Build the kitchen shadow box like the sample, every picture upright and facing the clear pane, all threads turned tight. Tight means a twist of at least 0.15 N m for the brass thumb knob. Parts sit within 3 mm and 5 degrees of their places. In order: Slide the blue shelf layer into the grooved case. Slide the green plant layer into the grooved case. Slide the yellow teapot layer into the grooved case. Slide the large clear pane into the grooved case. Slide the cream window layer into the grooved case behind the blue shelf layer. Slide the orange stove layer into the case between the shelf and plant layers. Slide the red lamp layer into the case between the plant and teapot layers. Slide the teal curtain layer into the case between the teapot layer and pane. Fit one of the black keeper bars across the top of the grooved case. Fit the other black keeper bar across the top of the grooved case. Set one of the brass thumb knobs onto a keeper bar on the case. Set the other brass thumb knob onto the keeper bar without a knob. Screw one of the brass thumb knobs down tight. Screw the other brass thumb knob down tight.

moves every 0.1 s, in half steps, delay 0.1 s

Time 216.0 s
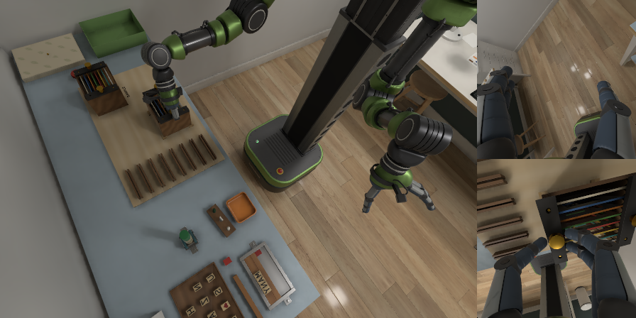C565 R453692386493599512448486584028t500477645i512521646m488522647e519627446 L621650289553571454419559500126t500575645i512426647m488426647e628650382

R504498505500364500500
R504498505500362500500
R504498505500362500500
R502498506499362498500
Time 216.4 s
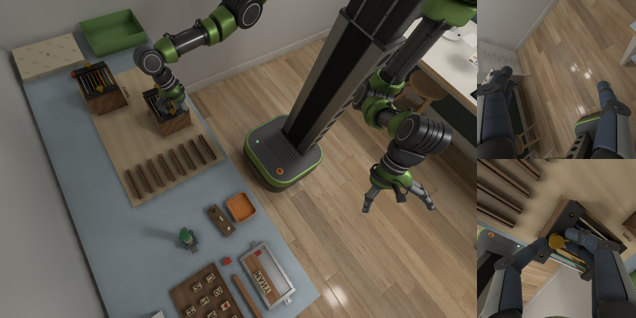C565 R453692387485599502403485517028t500477645i512522646m488522647e513619440 L621650289553571454419559500126t500575645i512426647m488426647e628650382

R502500506501364497500
R502498506502388499500
R502498506502432499500
hold
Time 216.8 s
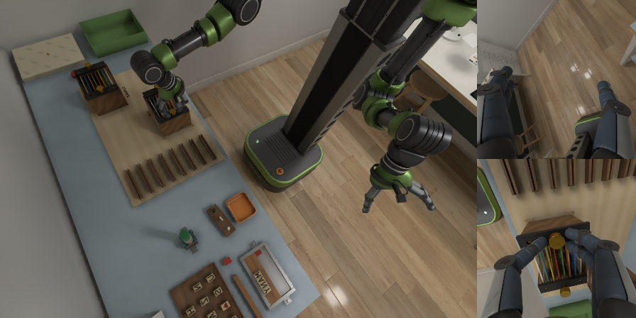C565 R453692387488599492417486446028t500477645i512522646m488522647e510613435 L621650289553571454419559500126t500575645i512426647m488426647e628650382

hold
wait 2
R503498501
R503498501498500501500t500504500i500496500m500495500
Ri500495500m500494500
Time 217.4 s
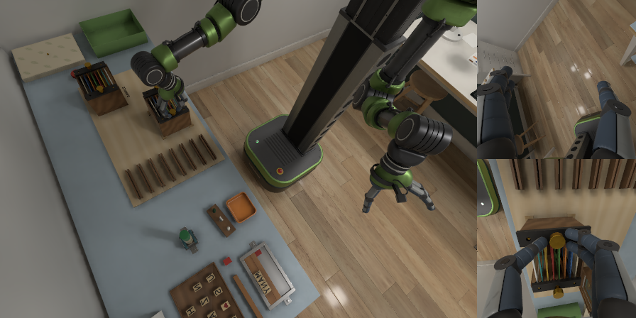C565 R453692387489599492421487441028t500477645i512522646m488522647e510612434 L621650289553571454419559500126t500575645i512426647m488426647e628650382

Rt500504500
Rt500504500i500495500m500494500
Rt500499500i500495500m500494500
Rt500499500i500498500m500494500
